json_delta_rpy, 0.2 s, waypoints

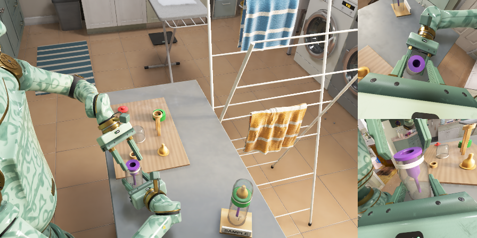R 400 10 47, -34 91 -22, 94 35 0, 56. L 400 8 131, 35 -61 -71, -86 -50 0, 51. Base. Camera 348 -694 899, 22 73 -65, 96 -27 1

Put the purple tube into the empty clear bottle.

{"right": {"position": {"x": 0.5, "y": -0.3, "z": -1.7}, "rotation": {"roll": -0.2, "pitch": 0.2, "yaw": -0.1}, "grip": 0.43}, "left": {"position": {"x": 0.0, "y": 0.2, "z": -0.6}, "rotation": {"roll": 0.0, "pitch": 0.1, "yaw": 0.2}, "grip": 0.51}, "base": {"forward": 0.0, "left": 0.1, "turn_left": 0.0}}
